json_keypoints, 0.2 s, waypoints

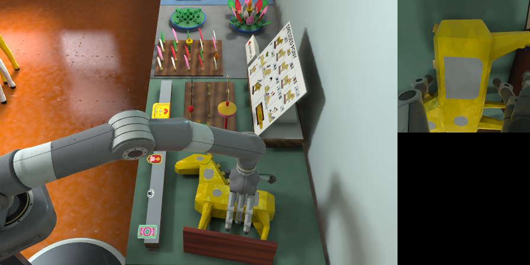R 727 -193 69, -7 -8 -99, -65 -75 11, 137, tips 0 -82 176, 30 124 157, 0 79 178, -30 124 157. Base. Camera 279 -698 1266, 31 55 -78, 87 -50 -1
{"arm": {"points": [735.5, -182.7, 187.8, 778.0, -133.4, 59.9, 676.2, -252.2, 77.1], "thumb": [0.0, -82.1, 176.3], "index": [30.3, 124.2, 157.1], "middle": [0.0, 78.6, 178.5], "ring": [-30.3, 124.5, 157.0]}, "base": [0.0, 0.0, 0.000]}

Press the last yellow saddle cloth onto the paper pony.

{"arm": {"points": [735.6, -169.3, 230.6, 772.6, -126.9, 103.2, 683.0, -234.9, 119.5], "thumb": [0.0, -74.1, 176.3], "index": [30.3, 124.3, 157.4], "middle": [0.0, 67.6, 178.5], "ring": [-30.3, 124.4, 157.0]}}
